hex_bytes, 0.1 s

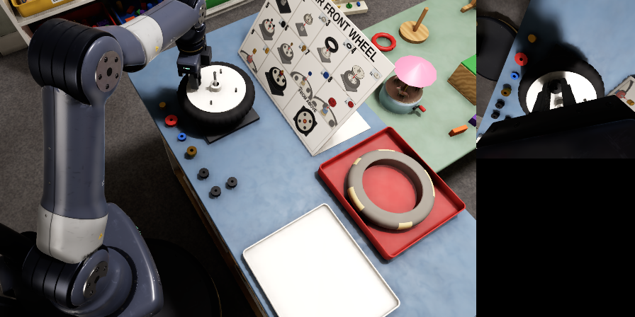R -109 742 633, -1 100 0, 15 0 99, 22. Base. Camera 843, 0 88 47, 100 0 0

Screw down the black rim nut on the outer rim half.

8027FB8008007FE807A4B800800800
